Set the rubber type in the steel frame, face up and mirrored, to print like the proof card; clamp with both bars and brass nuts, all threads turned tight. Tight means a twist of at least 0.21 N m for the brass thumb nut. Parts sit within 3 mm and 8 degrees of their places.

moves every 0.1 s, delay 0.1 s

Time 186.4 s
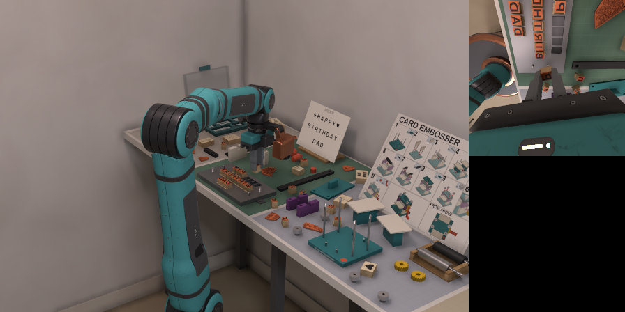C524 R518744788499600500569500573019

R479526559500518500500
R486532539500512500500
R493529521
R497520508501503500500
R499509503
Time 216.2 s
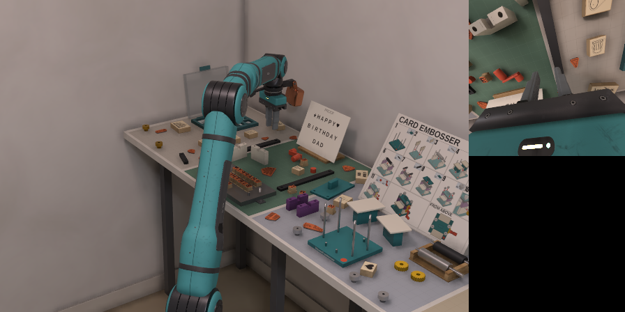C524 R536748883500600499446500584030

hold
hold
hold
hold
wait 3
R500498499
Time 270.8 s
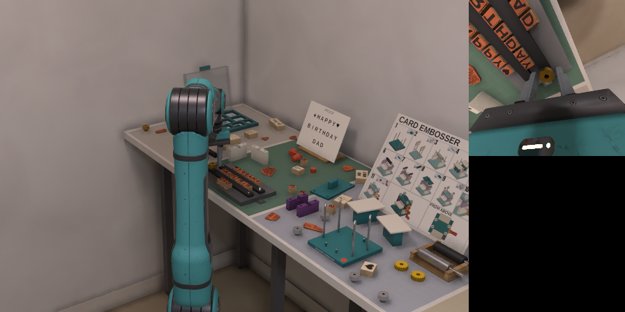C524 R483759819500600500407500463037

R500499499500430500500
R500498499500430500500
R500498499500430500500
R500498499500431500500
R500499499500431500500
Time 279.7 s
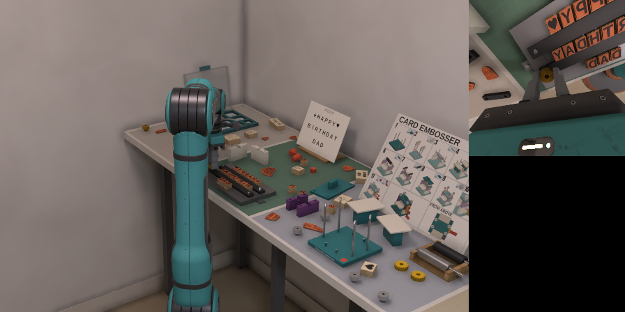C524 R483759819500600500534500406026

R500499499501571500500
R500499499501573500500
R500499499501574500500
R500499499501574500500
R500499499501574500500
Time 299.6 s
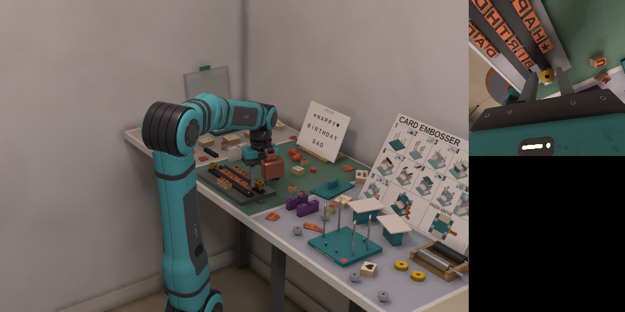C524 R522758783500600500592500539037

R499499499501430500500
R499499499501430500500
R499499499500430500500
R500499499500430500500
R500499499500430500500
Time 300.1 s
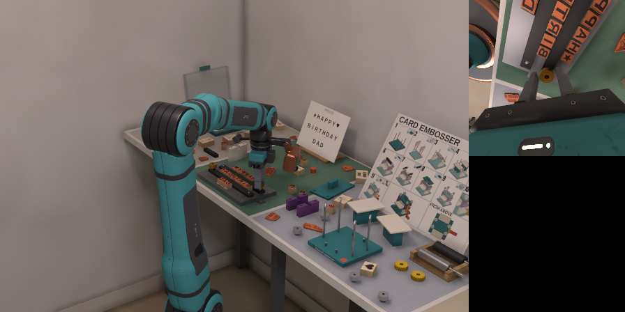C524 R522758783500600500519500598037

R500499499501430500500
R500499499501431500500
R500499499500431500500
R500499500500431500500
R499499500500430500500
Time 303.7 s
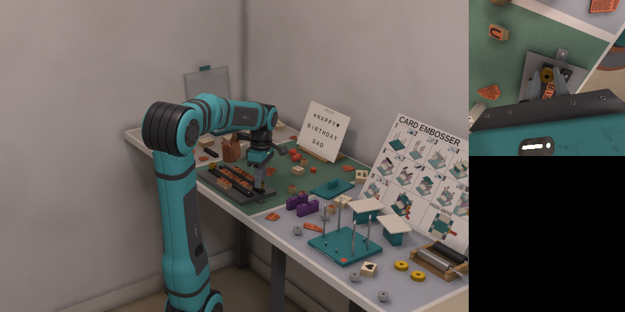C524 R522758782500600500451500413026

R499499500500571500500
R499499500500571499500
R499499500500571499500
R499499500500571499500
R499499501501571499500
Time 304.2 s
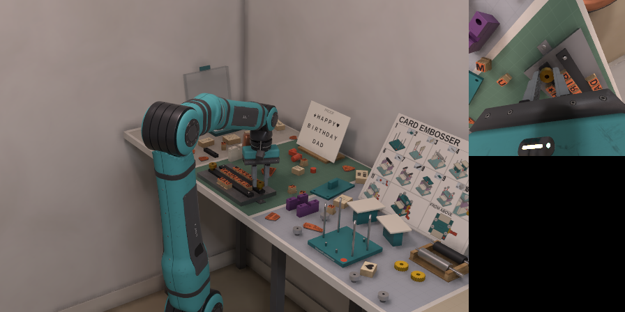C524 R522758782500600500400500492026

R499499501500571499500
R499499501500571499500
R499499500500571499500
R499499500500571499500
R500499500500572499500
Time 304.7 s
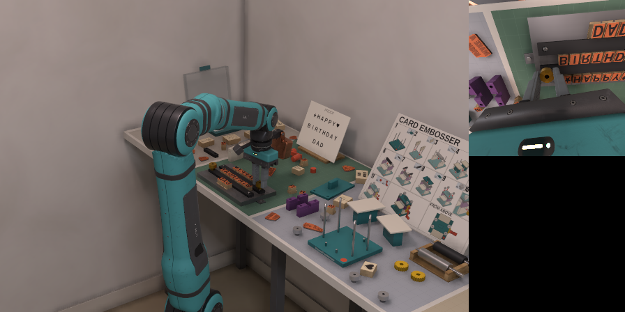C524 R522758782499600500438500578026

R500499500500572499500
R500499500500571499500
R500499500500571499500
R500499500500571500500
R500499500500571500500
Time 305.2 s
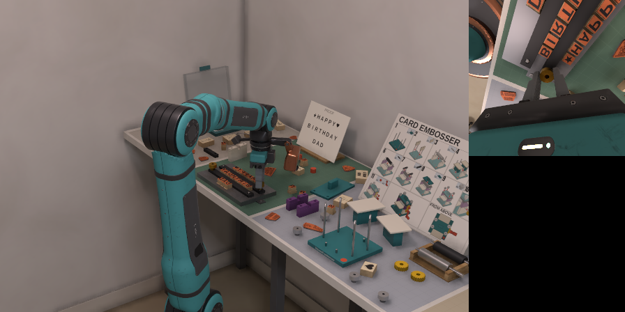C524 R522758782500600500530500595026

R500499500500571500500
R499499500500571500500
R499499500500571500500
R499499499500571500500
R499499499500568500511
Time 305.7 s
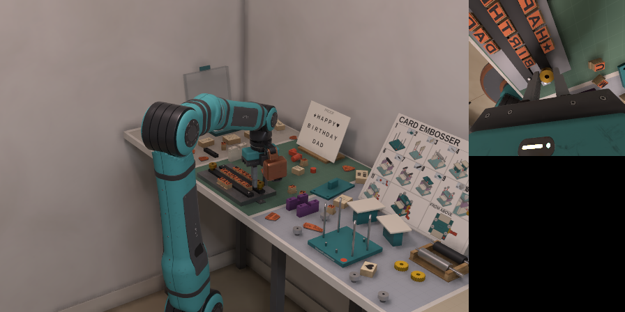C524 R522758783500600500596500528026

R499499499500550500500
hold
hold
R500499500500499500500
R500499500500479500500
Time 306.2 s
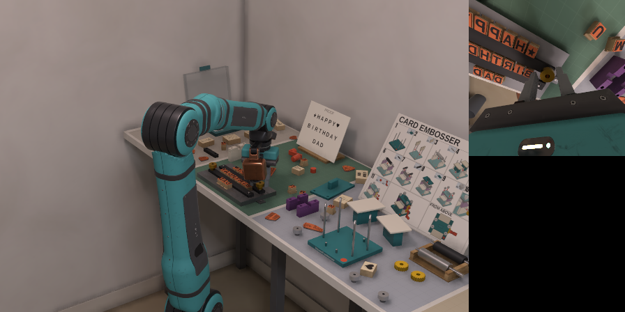C524 R522758783500600500597500476037

R500499499500458500500
R500499499500441500500
R500499499500434500500
R499499499500431500500
R499499499500430500500
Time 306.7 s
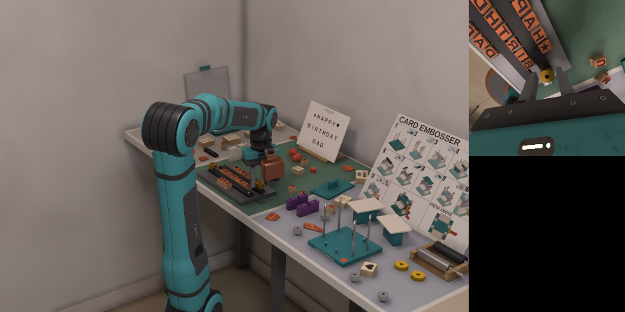C524 R522758783500600500592500539037

R499499499500430500500
R500499499500430500500
R500499500500430500500
R500499500500430500500
R499499499501430500500
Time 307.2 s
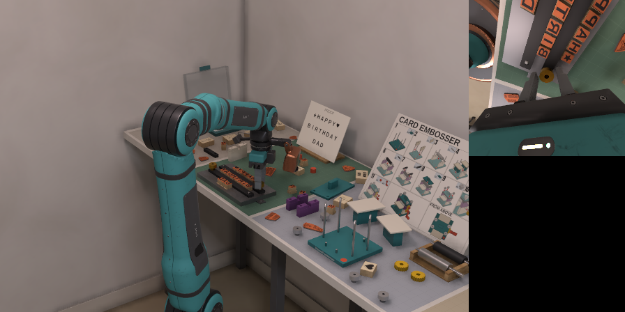C524 R522758783500600500519500598037

R499499499501431500500
R499499499501431500500
R500499499500431500500
R500499499500430500500
R500499499500430500500
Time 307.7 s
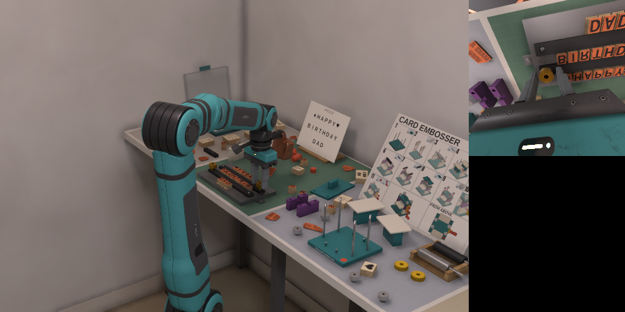C524 R522758783500600500430500571037

R500499499501430500500
R500499499501430500500
R500499499500430500500
R500499499500430500500
R499499500500431500500
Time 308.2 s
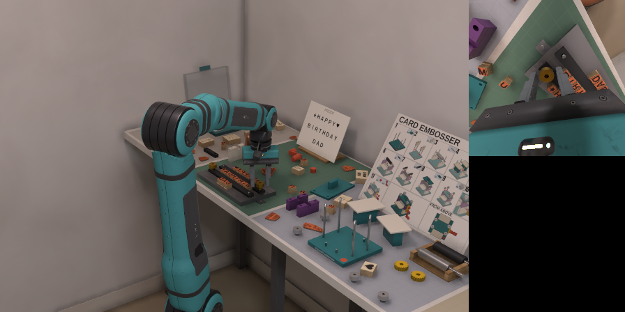C524 R522758783500600500402500481037

R499499500500431500500
R499499499500431500500
R500499499500430500500
R500499499500430500500
R500499499499430500500
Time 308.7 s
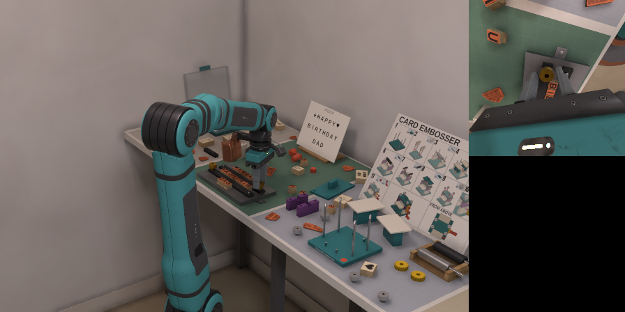C524 R522758783500600501461501408037

R500499499499430500500
R500499500499430500500
R500499500500430500500
R499499500500434500500
R499499499500452500500
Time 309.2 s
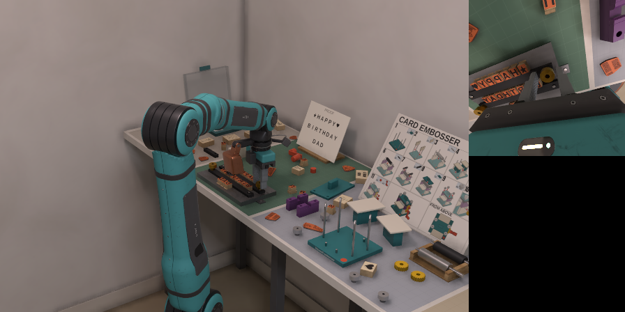C524 R522758783500600500554500416037

hold
hold
R500499499500497500464
hold
hold
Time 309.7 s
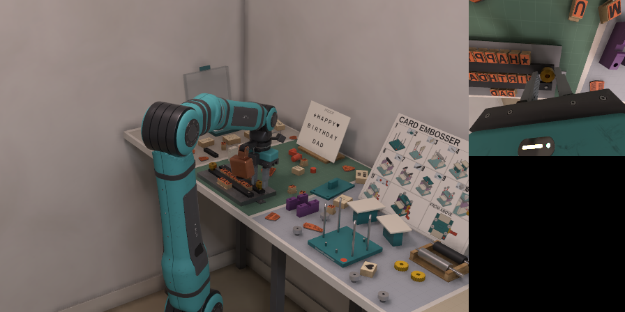C524 R522758782500600500578500438026

hold
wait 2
R499499500500522500500
R499499500500544500500
R499499500500561500500
R499499500500567500500
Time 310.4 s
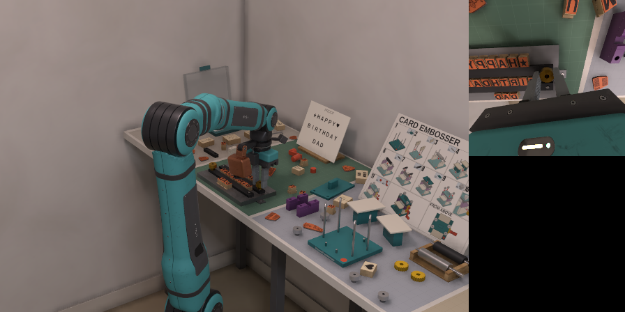C524 R522758782500600500566500425026

R499499500500569500500
R499499500500570500500
R499499500500570500500
R499499500500571500500
R499499500500571500500
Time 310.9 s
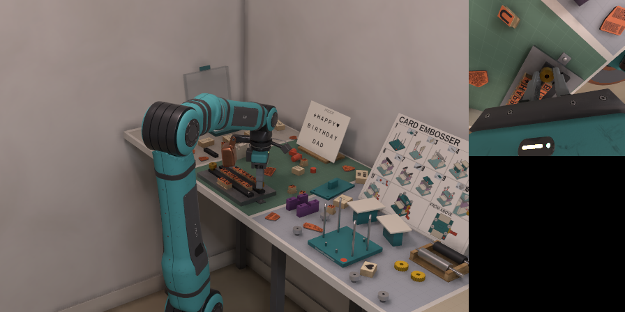C524 R522758782500600500477500403026

R499499500500571500500
R499499500500570500500
R499499500500570500500
R499499500500570500500
R499499500500571500500
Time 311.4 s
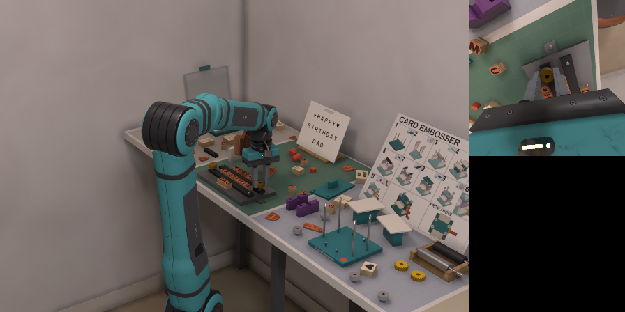C524 R522758782500600500407500464026

R499499500500571499500
R499499500500571499500
R499499500500570500500
R499499500500570500500
R499499500500570500500
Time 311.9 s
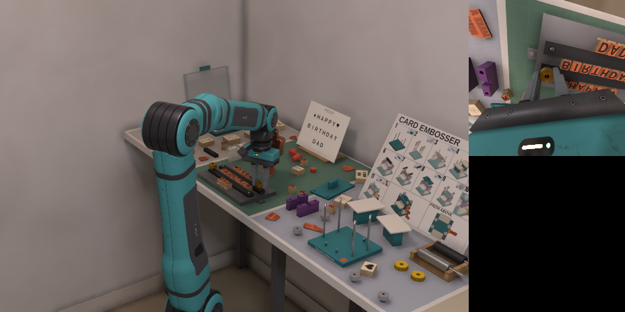C524 R522758782500600500418500558026

R499499500500570499500
R499499500500571499500
R499499500500571500500
R499499500500571500500
R499499500500570500500
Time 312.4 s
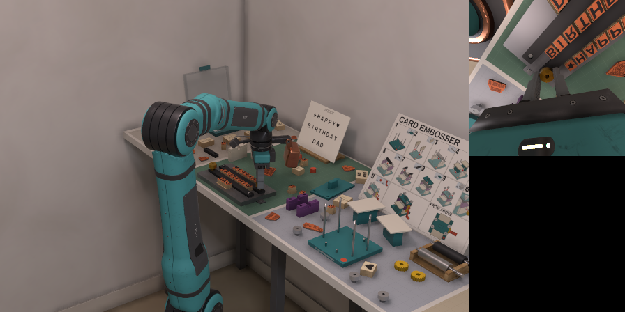C524 R522758782500600500502500600026

R499499500500570500500
R499499500500570500500
R499499500500570500500
R499500500500571500500
R499500500500571500500
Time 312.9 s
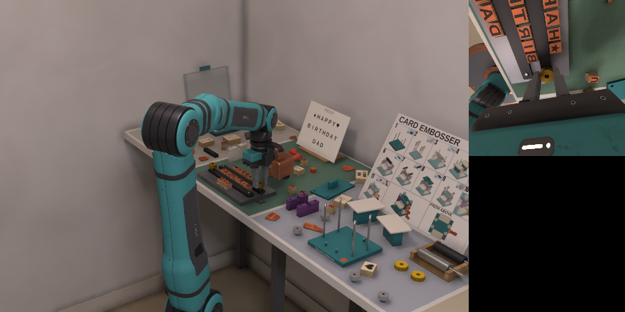C524 R522759782500600500584500554026

R499500500500567500511
R499499500500549500500
hold
hold
R500499499500500500500
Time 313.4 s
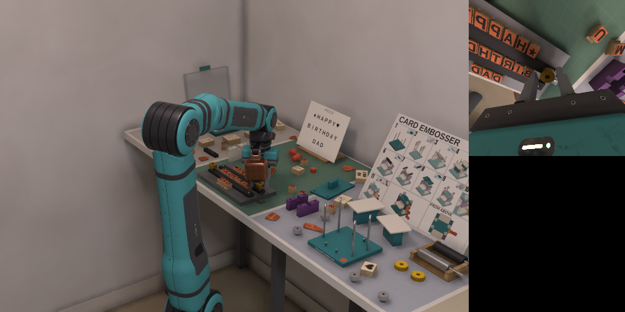C524 R522759783500600500598500478037

R500499499500479500500
R500499499500457500500
R500499499500441500500
R499499499500434500500
R499499499500431500500
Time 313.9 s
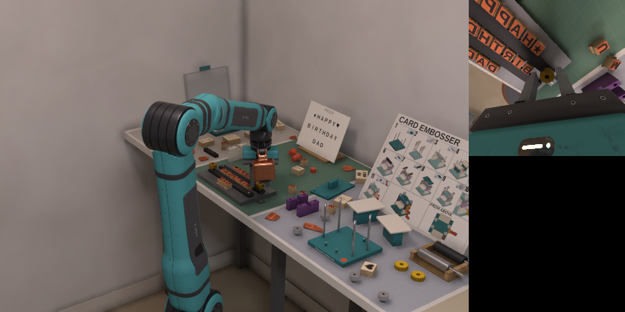C524 R522759783500600500599500511037

R499499499500430500500
R500499499500430500500
R500499499500430500500
R500499500500430500500
R499499500501430500500
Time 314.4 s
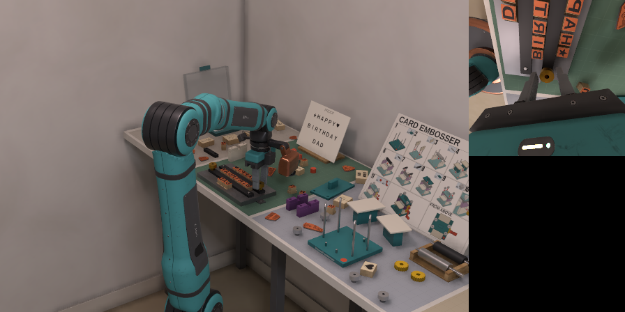C524 R522759783500600500547500588037

R499499499501431500500
R499499499501431500500
R500499499500431500500
R500499499500430500500
R500499499500430500500
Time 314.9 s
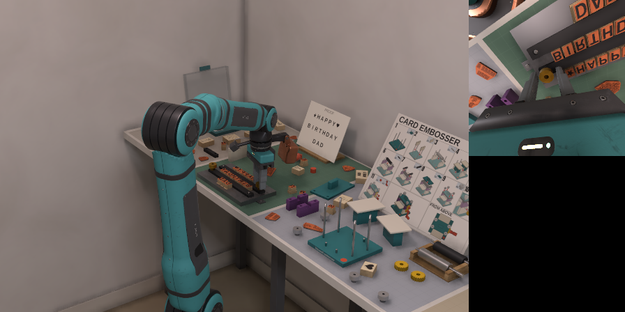C524 R522759783500600500453500588037

R500499499500430500500
R500499499500430500500
R500499499500430500500
R500499499500430500500
R499499499500431501500
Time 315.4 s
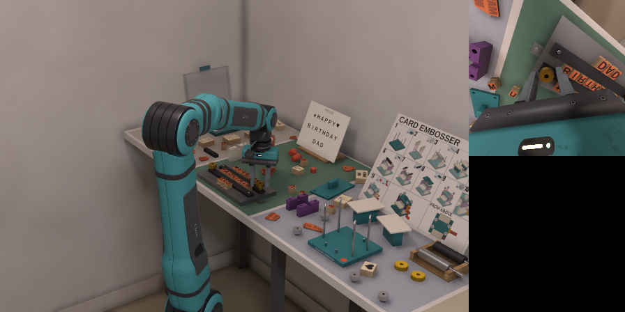C524 R522759783500600500401500510037

R499499500500431501500
R500499500500430501500
R500499500500430500500
R500499499500430500500
R499499499500430500500
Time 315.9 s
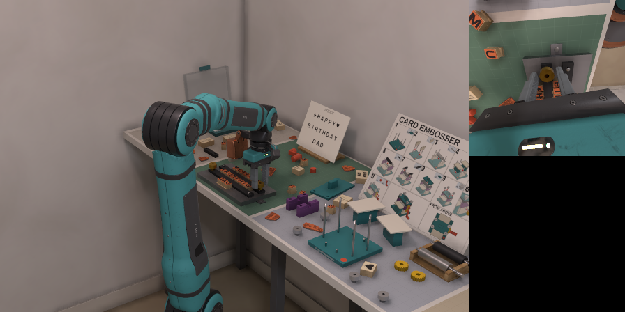C524 R522759783500600500436500423037

R500499499500430500500
R500499499500431500500
R500499499500431500500
R499499499500431500500
R499499499500434500500
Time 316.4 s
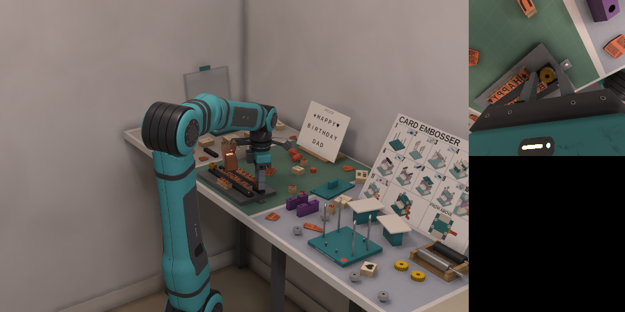C524 R522759783500600500527500404037

R499499499500452500500
R500499500499473500500
hold
R500499500500497500464
hold
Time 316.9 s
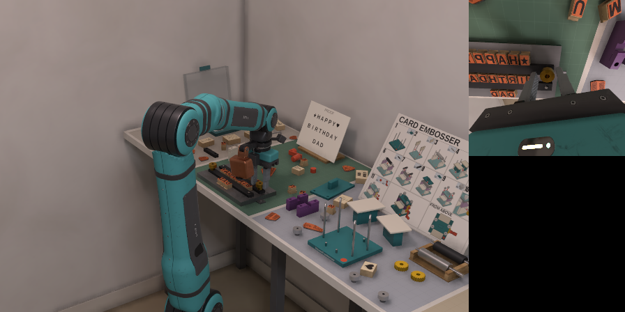C524 R522759783500600500578500437037

hold
R499499499500500500500
hold
hold
R499499499500522500500
R499499499500543500500
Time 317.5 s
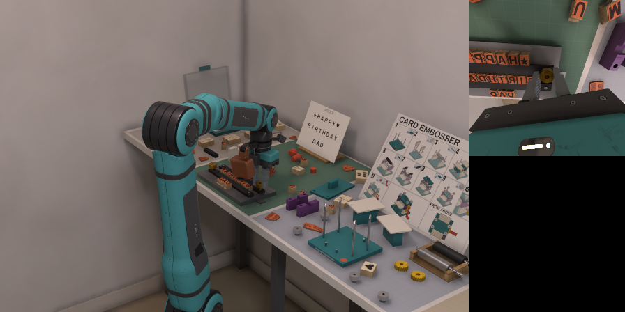C524 R522759783500600500578500437026

R499499500500561500500
R499499500500567500500
R499499500500569500500
R499499500500570500500
R499499500500570500500
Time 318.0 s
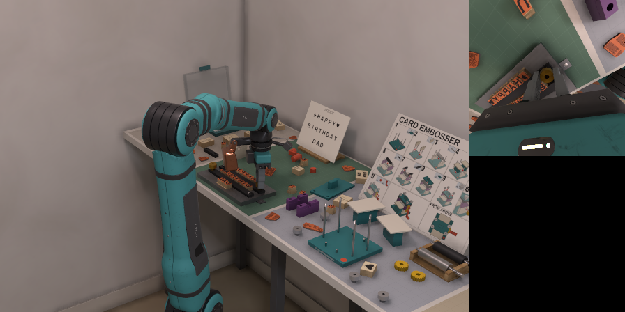C524 R522759782500600500506500400026

R499499500500570500500
R499499500500570500500
R499499500500570500500
R499499500500570500500
R499499500500570500500
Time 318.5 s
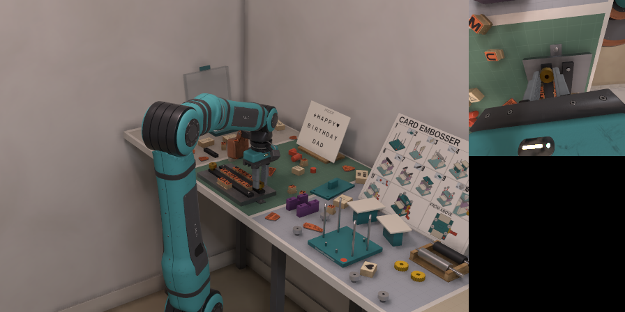C524 R522759782500600500420500439026

R499499500500570500500
R499499500500570499500
R499499500500570499500
R499499500500570499500
R499499500500570499500
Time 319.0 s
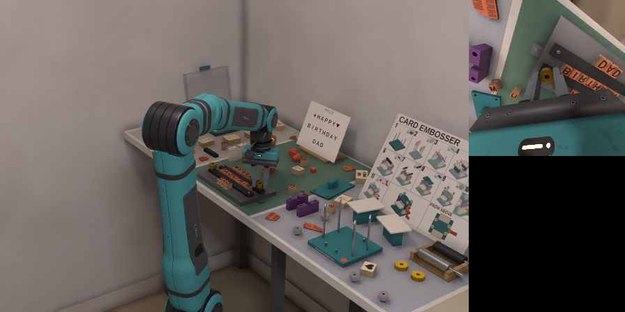C524 R522759782500600500405500532026

R499499500500570499500
R499499500500570499500
R499499500500570499500
R500499500500570499500
R500499500500570500500
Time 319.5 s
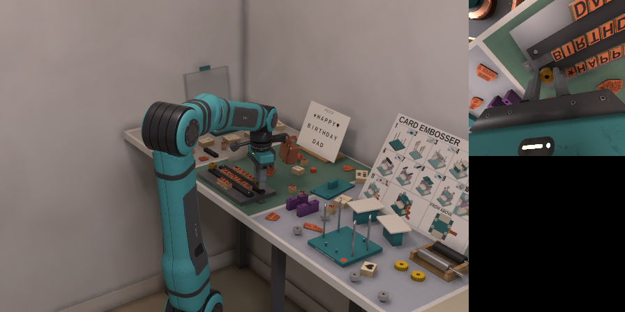C524 R522759782500600500474500596026

R500499500500570500500
R500499500500570500500
R499499500500570500500
R499499500500570500500
R499499500500570500500
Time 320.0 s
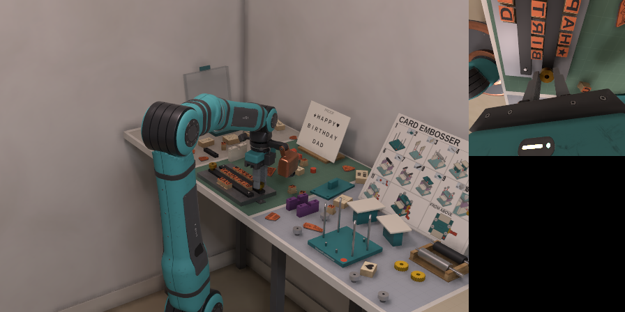C524 R522759783500600500565500576026

R499499500500569500500
R499499500500569500500
R499499499500566500511
R499499499500548500500
R499499499500528500500
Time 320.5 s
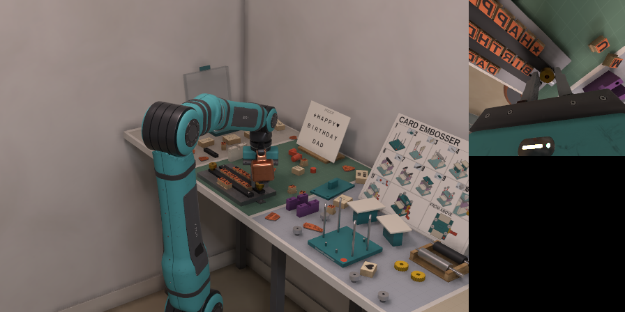C524 R522759783500600500600500491037

hold
R500499500500499500500
R500499500500477500500
R500499499500455500500
R500499499500438500500
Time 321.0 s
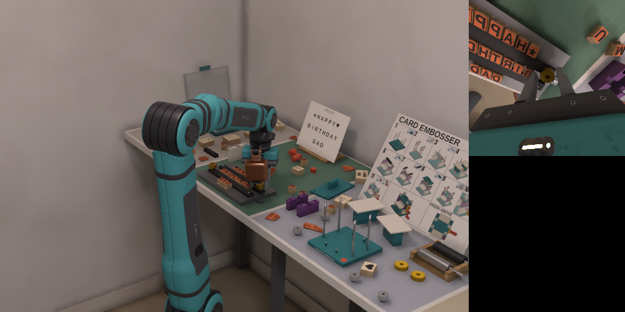C524 R522759783500600500599500487037

R500499499500430500500
R499499499500427500500
R499499499500426500500
R499499499500426500500
R500499499500426500500
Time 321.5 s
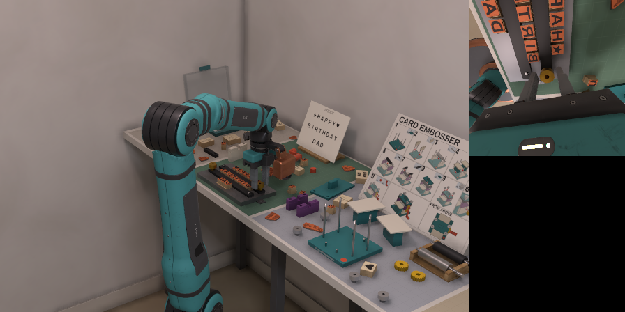C524 R522759783500600500566500575037

R500499500500426500500
R500499500501426500500
R500499499501427500500
R499499499501427500500
R499499499500427500500
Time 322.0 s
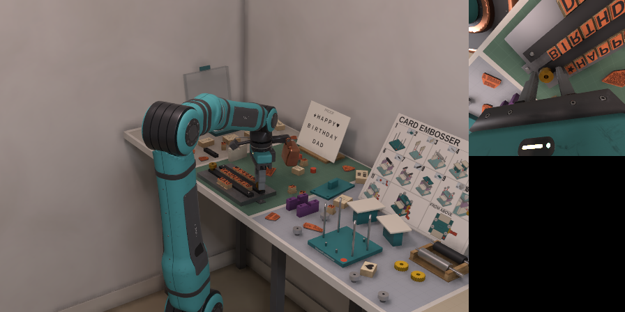C524 R522759783500600500470500595037

R499499499500426500500
R500499499500426500500
R500499499500426500500
R500499499500426500500
R500499499500426500500
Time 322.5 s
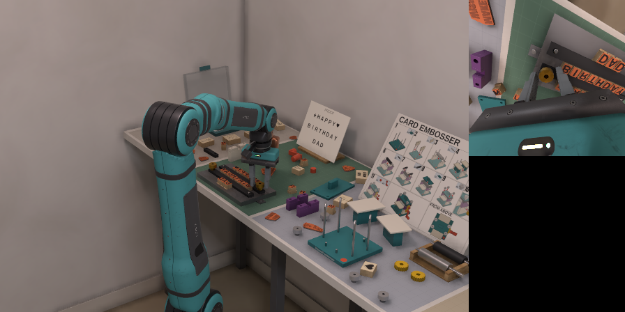C524 R522759783500600500403500523037

R500499499500426501500
R500499499500427501500
R500499500500427501500
R500499500500426500500
R499499500500426500500
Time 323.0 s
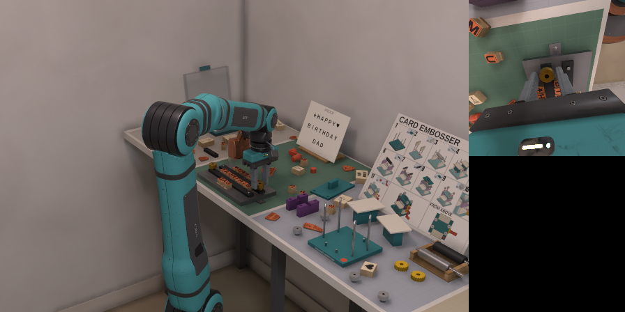C524 R522759783500600500431500428037

R499499499500430500500
R499499499500449500500
R500499499
hold
R500499499500497500464
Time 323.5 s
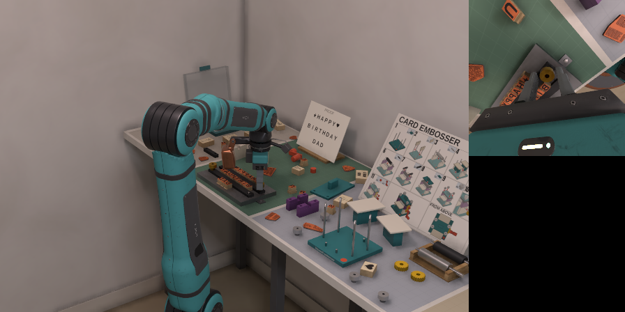C524 R522759783500600500498500400037

hold
hold
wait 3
R500499500500523500500
R500499500500546500500
R500499500500565500500
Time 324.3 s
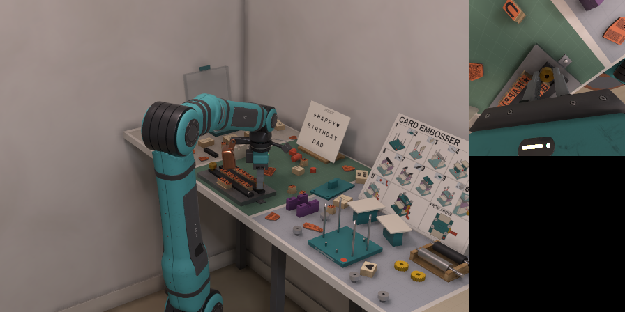C524 R522759782500600500495500400026

R500499500500572500500
R500499500500574500500
R500499500500574500500
R499499499501574500500
R499499499501574500500
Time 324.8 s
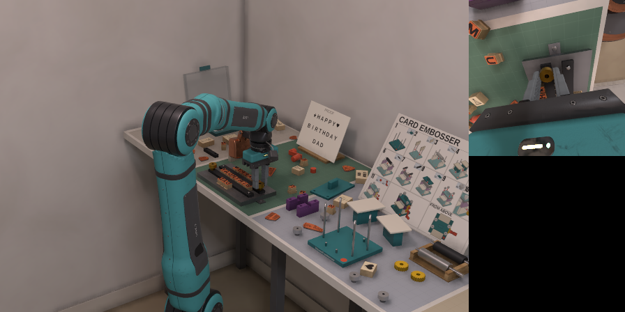C524 R522759783500600500416500446026

R499499499501575500500
R499499499500575500500
R499499499500575500500
R499499499500574500500
R499499499500574500500
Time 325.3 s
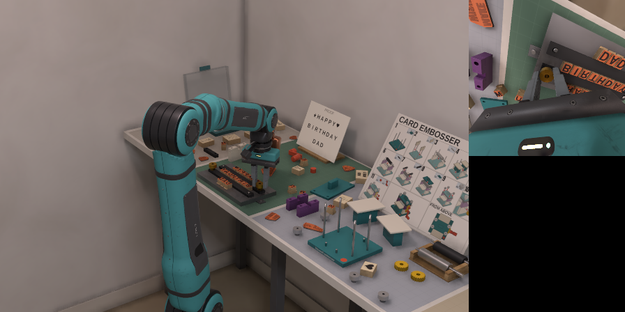C524 R522759783500600500411500546026

R499499499500574500500
R499499500500574500500
R499499500500574500500
R499499500500574500500
R498499500500571500500
